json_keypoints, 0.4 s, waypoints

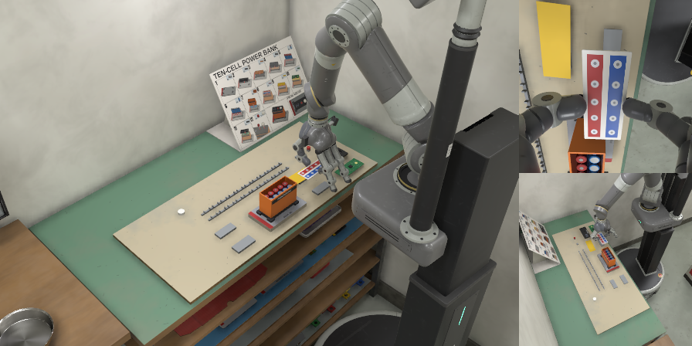R 424 36 115, -1 1 -100, -99 -12 1, 36, tips 0 -32 158, 30 110 169, 0 28 160, -30 103 173. Base. Camera -597 1073 1278, 61 -48 -63, -63 -78 0
{"arm": {"points": [424.6, 34.1, 235.1, 451.6, 38.8, 114.9, 395.7, 32.2, 115.3], "thumb": [0.0, -31.7, 158.2], "index": [30.3, 110.5, 168.6], "middle": [0.0, 27.8, 159.9], "ring": [-30.3, 102.8, 172.5]}, "base": [0.0, 0.0, 0.000]}

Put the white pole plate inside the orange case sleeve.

{"arm": {"points": [430.1, 123.8, 268.1, 445.9, 128.7, 147.5, 404.8, 123.9, 149.0], "thumb": [0.0, -29.4, 157.6], "index": [30.3, 111.8, 167.7], "middle": [0.0, 23.0, 158.2], "ring": [-30.3, 102.7, 172.6]}, "base": [0.0, 0.1, 0.000]}
